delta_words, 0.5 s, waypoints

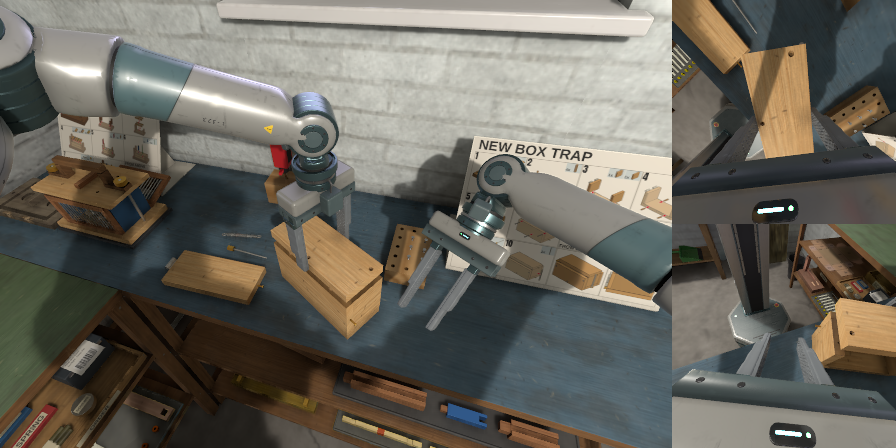R 123 521 305, -52 71 -48, -68 -1 73, 50. L -43 485 423, 0 100 0, 73 0 68, 93. Base. Camera 636, -3 70 71, 100 4 0

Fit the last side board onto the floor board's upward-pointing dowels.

R right 1 down 1 L left 1 down 13 tipleft 1 close 10 B500500500
